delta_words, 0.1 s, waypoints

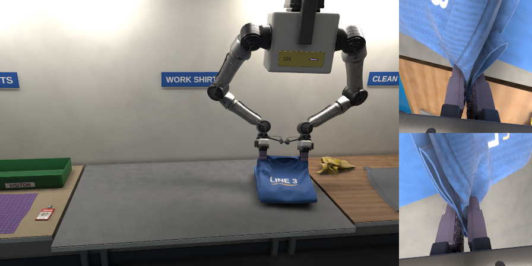R 370 768 1688, -1 93 -38, -4 -38 -92, 9. L 597 769 1676, -2 93 -38, 5 38 92, 8. Base. Camera 944, 1 35 94, 100 -2 0

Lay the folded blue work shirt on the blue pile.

R right 2 down 27 away 29 tipnear 6 close 4 L right 2 down 27 away 29 tipnear 3 close 3 B500500500
